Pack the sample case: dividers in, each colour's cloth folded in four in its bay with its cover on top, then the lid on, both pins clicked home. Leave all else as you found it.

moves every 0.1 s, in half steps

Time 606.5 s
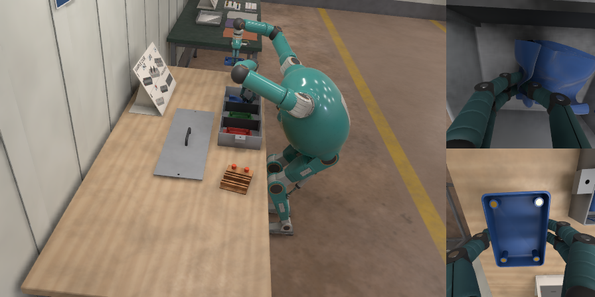C535 R537727808500600500492500400079t500448645i512544647m488544647e600689843 L559761741500600500400500507000t500508645i512496646m488495647e537687670

Lt500517500i500479501m500480500
Lt500526501i500477501m500477501
Lt500527502i500473501m500473501
Lt500514500i500485500m500485500
Lt500504500m500493500
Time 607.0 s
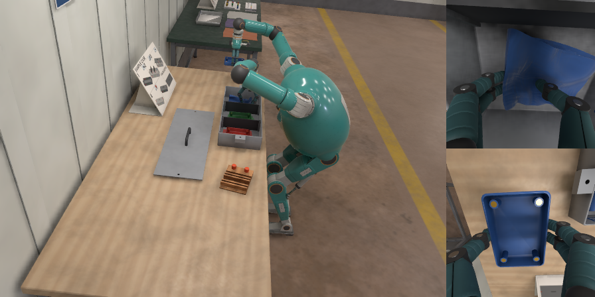C535 R537727808500600500492500400079t500448645i512544647m488544647e600689843 L558761741500600500400500507049t500534645i512469647m488468647e537687670

Rt500523499i500482497m500482497 Li500498500
hold
L500498500
hold
Ri500483498 L497498500
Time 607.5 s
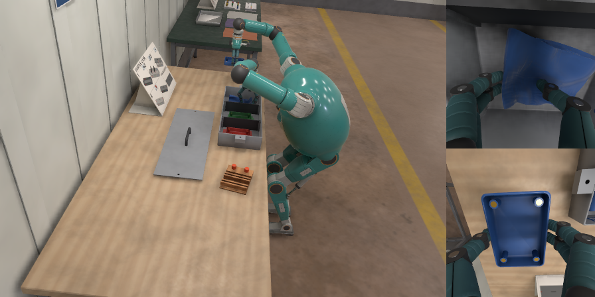C535 R537727808500600500492500400079t500448645i512544646m488544646e600689843 L558761741500600500400500507050t500534646i512467646m488467647e537687670

Rm500483498 L497498500
Rt500522499 L500496500
L500496500
hold
L500498500
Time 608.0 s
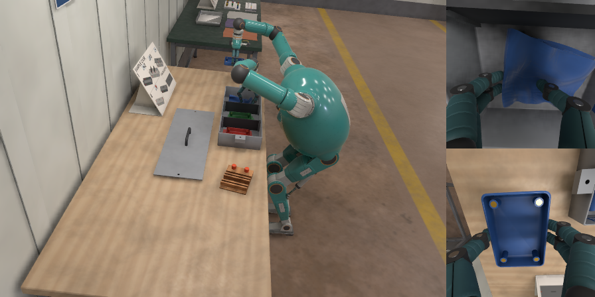C535 R537727808500600500492500400079t500448645i512544646m488544646e600689843 L558760741500600500400500507050t500534646i512467646m488467647e537686670

L500498500
L499498502
L497498500
L500498500
hold
hold
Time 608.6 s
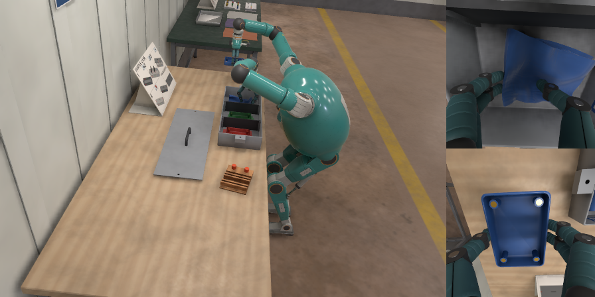C535 R537727808500600500492500400079t500448645i512544646m488544646e600689843 L558759741500600500400500507050t500534646i512467646m488467647e537686670

hold
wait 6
L500492500
L501482498
L506466499
L508454499
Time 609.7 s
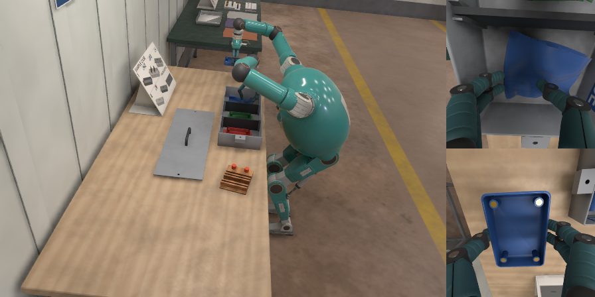C535 R537727808500600500492500400079t500448645i512544646m488544646e600689843 L559754741500600500400500507050t500534646i512467646m488466647e538684669

L509448495
L506448489500502500500e511468483
L501450486500506500500
L494450482500506500500
L490452481500506500500
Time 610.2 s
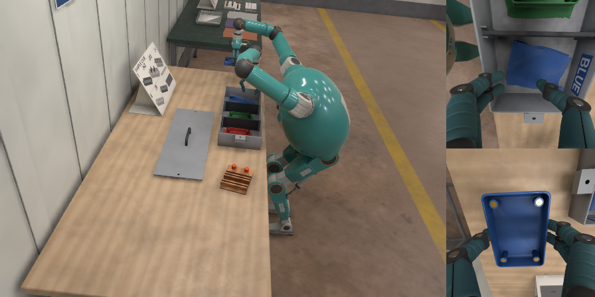C535 R537727808500600500492500400079t500448645i512544646m488544646e600689843 L559740737500600500401500511050t500534646i512467646m488466647e540677665

L488454480500506500500
L493466484
L495480491500504500500
L498492496
hold
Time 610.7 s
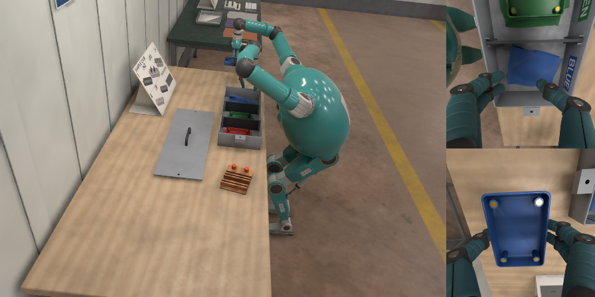C535 R537727808500600500492500400079t500448645i512544646m488544646e600689843 L558733734500600500401500515050t500534646i512467646m488466647e541674660

L500500500
hold
R501500498 L498500499
R500500490 L499498492
R502500478 L498496480500498500500
R505500455 L495494462
R508502437 L493492448500498500500
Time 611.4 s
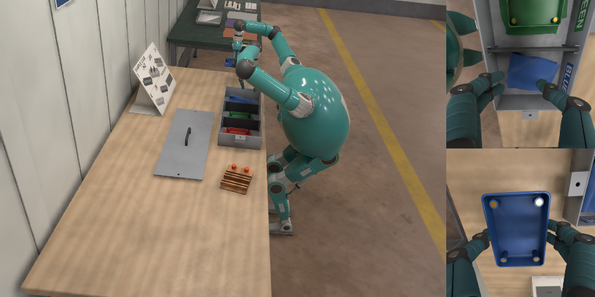C535 R538727801500600500492500400079t500448645i512544646m488544646e598688842 L557732728500600500401500514050t500534646i512467646m488466647e541674656

R507502431 L493492442500496500500
R507502431 L491490441
R508502429 L491490441498498499500
R508502429 L491492441497496500500
R508500429e463480475 L490492443e514496442
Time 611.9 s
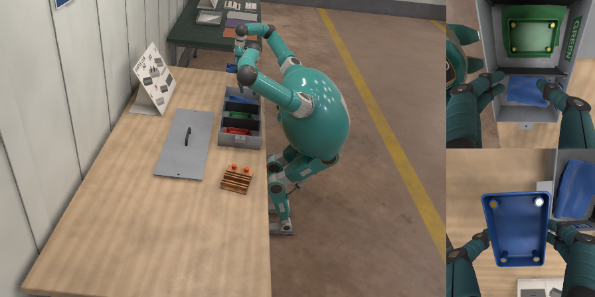C535 R540728781500600500492500400079t500448645i512544646m488544646e589686837 L554729712500600500401500510050t500534646i512467646m488466647e542674639

R507502431 L486492445500498500500
R510504431 L480494445500498500500
R510508431 L473496447500496500500
R511514432500502500500 L465498451
R515518435 L461500456
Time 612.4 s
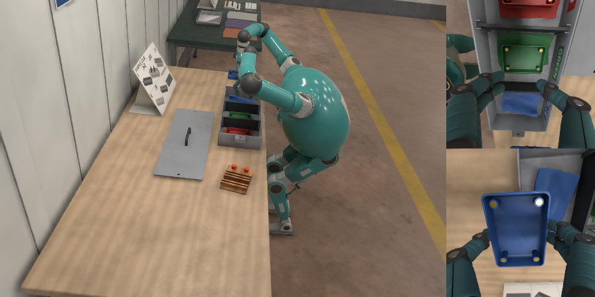C535 R543730762500600501491501400079t500448645i512544646m488544646e577681829 L547728698500600501400500508050t500534646i512467646m488466647e546676623

R516520436e465486467 L460500457497498500500
R518522437498502499500e466484462 L460500457
R519522435 L460500457500498500500
R516520439499502502500 L462500458500498500500
R512514453499502502500 L470500468
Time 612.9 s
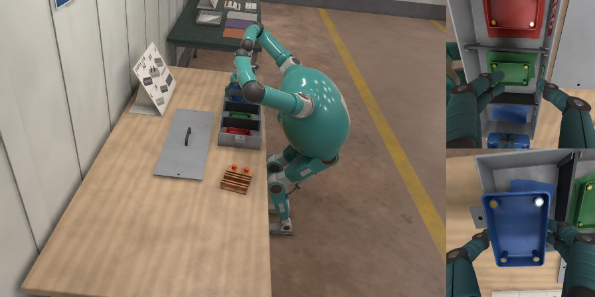C535 R548736745500600501490500401079t500448645i512544646m488544646e567678818 L536728686501600500400501506050t500534646i512467646m488466647e549681613

R507508472 L482500480499498502500
R504504488 L494500492
hold
hold
hold
R500502500 L494500495
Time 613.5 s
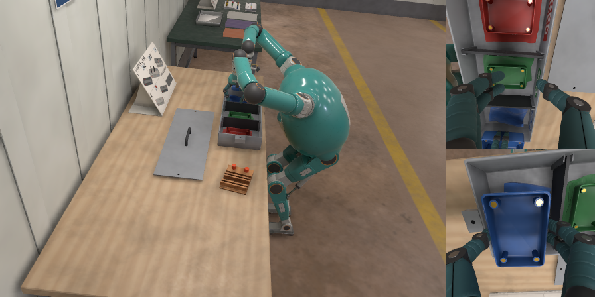C535 R549737742500600500490500401079t500448645i512544646m488544646e565678815 L535728684500600500400500506050t500534646i512467646m488466647e550681611

R498506499 L484500487
R500514497 L469502475
R500520497500498500500 L456504462
R498524496500496500500 L445504453
R498526496 L439504448e513508477
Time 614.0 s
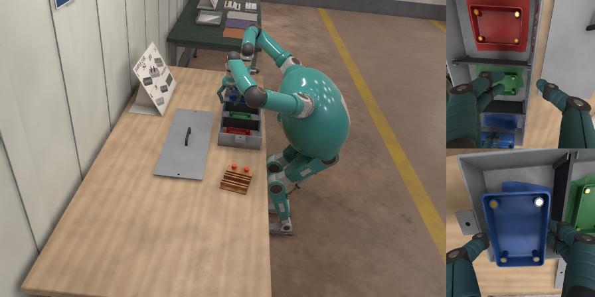C535 R549741741500600500491500400079t500448645i512544646m488544646e563680815 L525729676500600500400500506050t500534646i512467646m488466647e551684607

R501528496500498500500 L438504447
R500528497500498500500 L439502445
R501528498 L437504444
R498528499e494506498 L436504445
R498528499e496506499 L436504445
